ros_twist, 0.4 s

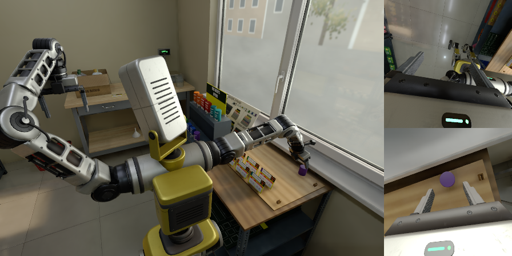R 95 -836 104, -4 -47 -88, -100 9 0, 70. L 271 298 584, 0 0 -100, 0 -100 0, 110. Base. Camera -520 172 874, 80 -37 -48, -42 -91 0

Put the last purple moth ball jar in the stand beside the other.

right_twist: {linear: {x: -0.003, y: -0.025, z: -0.047}, angular: {x: 0.00, y: 0.00, z: 0.00}}
right_gripper: {position: 0.070}
left_twist: {linear: {x: 0.000, y: 0.000, z: 0.000}, angular: {x: 0.00, y: 0.00, z: 0.00}}
left_gripper: {position: 0.110}
cmd_vel: {linear: {x: 0.000, y: 0.000}, angular: {z: 0.000}}
